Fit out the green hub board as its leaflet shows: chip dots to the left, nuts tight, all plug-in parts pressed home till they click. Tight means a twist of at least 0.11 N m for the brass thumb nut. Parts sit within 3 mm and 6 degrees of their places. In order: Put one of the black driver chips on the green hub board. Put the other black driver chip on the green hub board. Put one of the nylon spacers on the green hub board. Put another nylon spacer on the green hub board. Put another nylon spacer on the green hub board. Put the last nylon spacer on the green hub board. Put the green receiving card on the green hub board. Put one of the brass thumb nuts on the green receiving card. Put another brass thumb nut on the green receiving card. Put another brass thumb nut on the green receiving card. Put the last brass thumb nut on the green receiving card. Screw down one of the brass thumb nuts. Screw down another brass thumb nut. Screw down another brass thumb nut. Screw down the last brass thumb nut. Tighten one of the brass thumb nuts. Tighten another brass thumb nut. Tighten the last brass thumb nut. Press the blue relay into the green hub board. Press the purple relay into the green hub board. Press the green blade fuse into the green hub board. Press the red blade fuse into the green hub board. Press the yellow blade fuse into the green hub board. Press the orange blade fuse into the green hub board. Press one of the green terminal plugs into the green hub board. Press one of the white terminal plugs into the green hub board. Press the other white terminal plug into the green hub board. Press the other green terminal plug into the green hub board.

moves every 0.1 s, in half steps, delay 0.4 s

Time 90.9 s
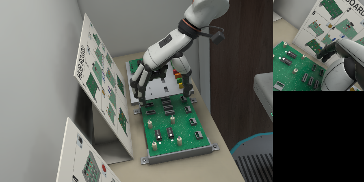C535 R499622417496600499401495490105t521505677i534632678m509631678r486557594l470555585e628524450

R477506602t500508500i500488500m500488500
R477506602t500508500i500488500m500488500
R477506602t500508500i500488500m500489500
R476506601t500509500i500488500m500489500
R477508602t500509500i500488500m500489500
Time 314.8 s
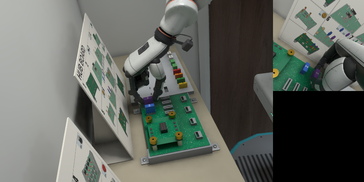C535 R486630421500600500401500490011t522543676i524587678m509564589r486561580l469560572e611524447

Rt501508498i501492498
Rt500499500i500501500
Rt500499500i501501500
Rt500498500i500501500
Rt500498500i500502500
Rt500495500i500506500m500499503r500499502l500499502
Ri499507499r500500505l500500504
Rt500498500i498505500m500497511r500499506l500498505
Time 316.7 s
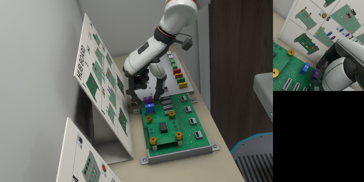C535 R486629421501600500401501490021t521537676i522597678m509562605r486557593l470556584e612524447

R560468563499500502500
R569488571
R572504573
R571516575503500500500
R567526569
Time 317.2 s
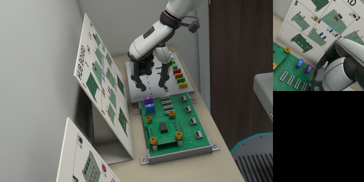C535 R494619430499600499401499490021t521537676i522597678m509562605r486557593l469555585e626523449

R559530560501498498500
R547532550
R536532539501500498500
R523528526
R515524517
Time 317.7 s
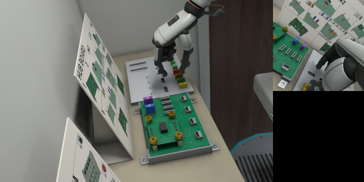C535 R513623448497600499401497489021t521537676i522597678m509562605r486557593l469555585e644527445

R507514508
R502506504
hold
hold
hold
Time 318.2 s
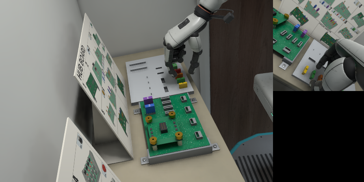C535 R519630454498600499401498489021t521537676i522597678m509562605r486557593l469555585e646528443

hold
R498500499
hold
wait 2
R493512499
R486526499
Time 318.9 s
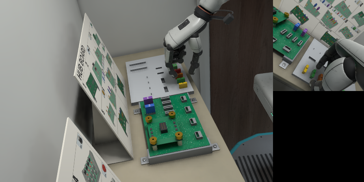C535 R518630454498600499401498489021t521537676i522597678m509562605r486557593l469555585e646527443

R488530498500502500500
R494522501
R497510500
hold
hold
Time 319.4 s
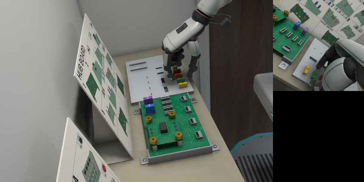C535 R516634454499600499401499490021t521537676i522597678m509562605r486557593l469555585e641526444

hold
Rt500504501i500494500
hold
Rt500504500i500494500
Rt500506500i500494500
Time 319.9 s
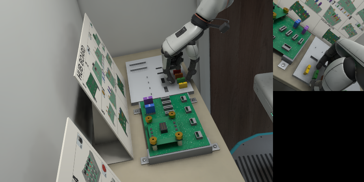C535 R516636454498600500401498490021t521537676i522597678m509562605r486557593l469555585e640526444

Rt500506500i500494500
Rt500500499i500498500
Rt500503498i501495498m500500499l501500499
Rt500507497i501491497m500500496r500501496l501501497
Rt501511498i501490497m500499495r500500496l501501496
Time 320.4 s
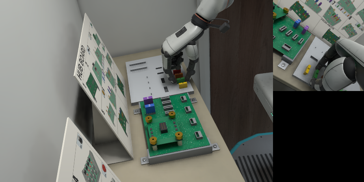C535 R516636454498600500401498490012t521542677i522589679m509562605r486557593l469555585e640526444

Rt501511498m500500495r500500496
Rm500500495r500500496l501501496
Rm500500496r500500496
R502498501m500500496r500501496l501501497
R500494500m500500496r500501496l500501497
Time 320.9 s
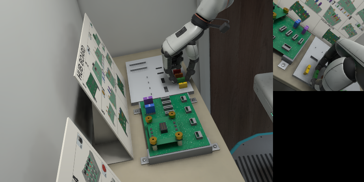C535 R516636454498600500401498490011t521542677i522588678m509562601r486557590l470556581e640526444

R500488500
R500482500m500500496r500501496l500501497
R502476501m500500496l500501497
R502472501
R499478502m500501497r499502498l500501498
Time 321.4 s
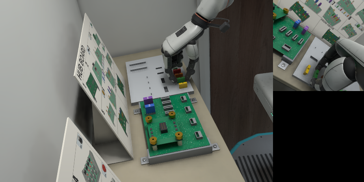C535 R516635453498600500401498490011t521542677i522588678m510562595r486558584l470558576e641526444

R500490500
hold
Rm499501499r500502499
hold
R498492493
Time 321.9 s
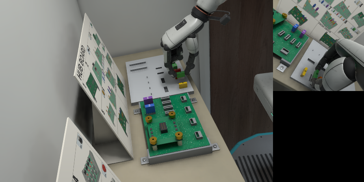C535 R516629454498600500401498490012t521542677i522588678m510563590r486560580l469560572e644527444

R493480479
R488474460
R482476439
R476482422
R473486412498500499500
R473492409
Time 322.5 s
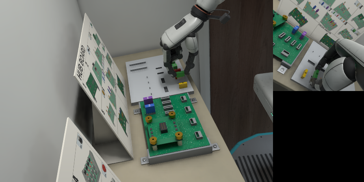C535 R515627450498600500401498490012t521542677i522588678m509564589r486561579l469560572e645527445

R474496410
R475500413
R478502421
R483506435
R485508445
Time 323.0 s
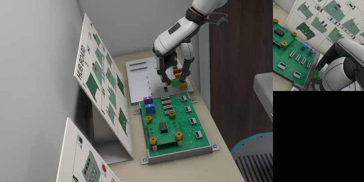C535 R508623429499600500400499490012t521542677i522588678m509564589r486561579l469560572e636525452

R488510460497500500500
R493512477
R498508490
R500502497
hold
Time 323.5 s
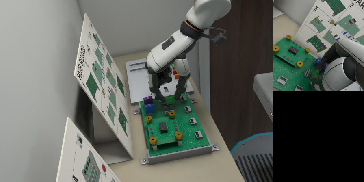C535 R502624410499600500400499490012t521542677i522588678m509564589r486561579l469560572e626523451

R502500501
hold
hold
R500502503
R500504503
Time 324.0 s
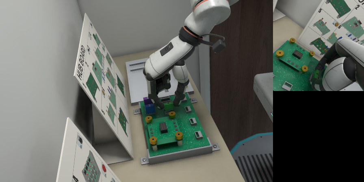C535 R501626408499600500400499491012t521542677i522588678m509564589r486561579l469560572e624523450

R502504501
R502502501
R502504501
R499504502
R497504500
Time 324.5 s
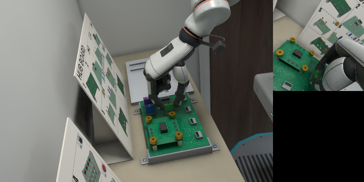C535 R501627408499600499400499490012t521542677i522588678m509564589r486561579l469560572e624523450

R500502503
R506502502
R506502502
R502504501
hold
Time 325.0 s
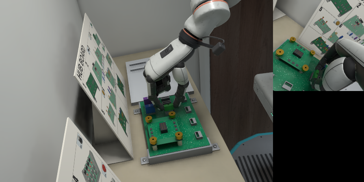C535 R501628408499600499400499490012t521542677i522588678m509564589r486561579l469560572e624523450

hold
hold
R502506501t502517495i502484495m500499502r499500501l501499501
R502510501502502501500t503527491i504474491
R502514501t504529490i505472489m500500501
R502516501t503529490i505471489r500500499
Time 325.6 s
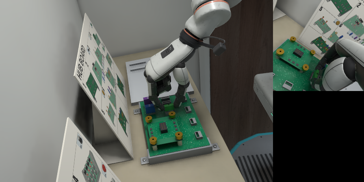C535 R501628408499600499400499490012t521543677i522588678m509564589r486561579l469560572e624523450

R502518501m500501499l500500499
R503520502
R502522504
R500518503
hold
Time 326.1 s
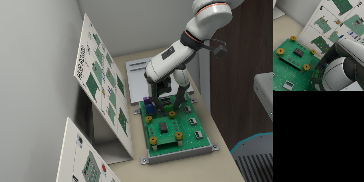C535 R501629407498600500400498491010t522544676i522587678m509564589r486561580l469559573e623523450

hold
R502510501
R503502502
R502498501
R502496501
R502496501
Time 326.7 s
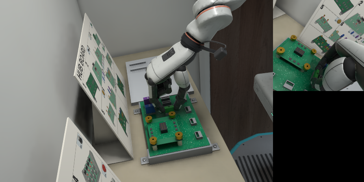C535 R501630408498600500400498491011t521544676i522587678m509564589r486561580l469559572e623523450

hold
R502496501
hold
Rt502522493i504478492
R503494502t500508498i501492498
Rt500499500i500501500
R506490502
R507488501t500498500i500501500
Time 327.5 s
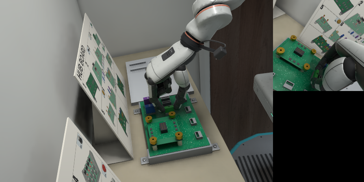C535 R501630408498600500400498491011t521544676i522587678m509564589r486561580l469559572e623523450

R507484501t500497500i500500499
R506482502t500494500i500504499m500499502r500499502l500499502
R505480504i500504499m500500503r500496505
R503482502m500498510r500497508l501498507
Rm500499506r500499506l501499505
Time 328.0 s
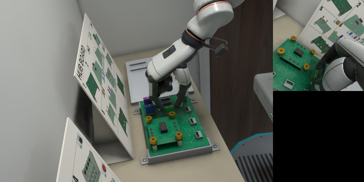C535 R503627408498600500400498491016t521542676i521593679m509564589r486561580l469559572e625523451

R500496500m500499510r500500504l502497505
Ri500499500m500500507r500500503l501498504
Rm500500507r500500503l501498504
R502498504r500500503
R503494518m500500502r500500503l501500502
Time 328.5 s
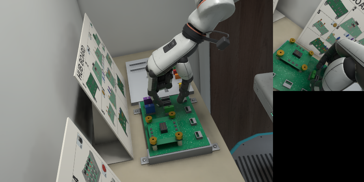C535 R503624408498600500400498491022t521537676i522597678m509562598r486558588l469556579e627524451

R507488536r500500503l500501502
R512490558
R517494578500498500500
R519498592
R519502597
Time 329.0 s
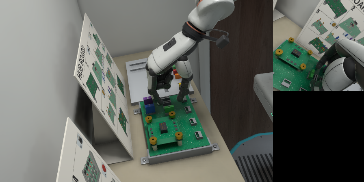C535 R504623411498600500400498491021t521537676i522597678m509561605r486557592l470555583e629524452

R521506602
R521508602
R520510600
R521514602501498498500
R520514593
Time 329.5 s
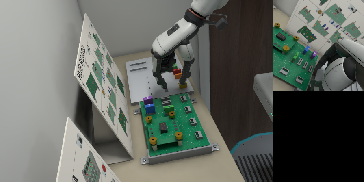C535 R509623435498600499400498490021t521537676i522597678m509561605r486557594l469555584e641526450

R518514583
R515516571
R511518557
R507518539503500500500
R506514525
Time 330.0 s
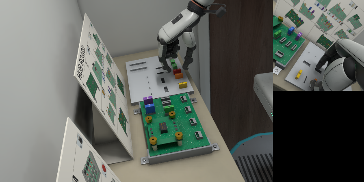C535 R515626460498600498401497489021t521537676i522597678m509561605r486557594l469555584e641526442

R504508511
hold
R500500500
hold
R499502502
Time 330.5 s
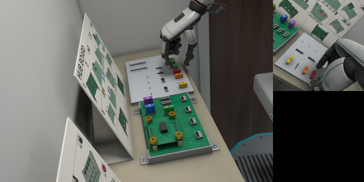C535 R517630470498600499401497489021t521537676i522597678m509561605r486557594l469555584e637525440

R493514499
R487526497
R488528498
R493522499500502500500
R497510500
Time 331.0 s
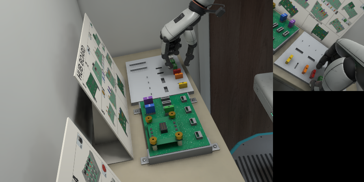C535 R516631470498600499401498489021t521537676i522597678m509561605r486557594l469555584e636525441

hold
hold
Rt500501500i499498500
Rt500503500i499496500
Ri500496500
